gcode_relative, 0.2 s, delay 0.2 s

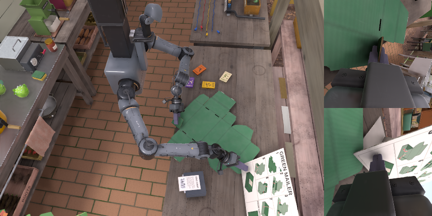R 729 -532 58, 86 -22 -47, 45 -11 89, 0. L 324 -257 30, 6 -73 -68, -51 -61 61, 7. Base. Camera 443 -996 1408, -14 52 -85, 99 12 -9

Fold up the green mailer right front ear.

T1 G91 G1 X0.0 Y0.0 Z0.0 A0.0 B0.0 C0.0 S5.0
T2 G91 G1 X-1.6 Y-2.2 Z0.3 A0.2 B0.1 C0.3 S0.0
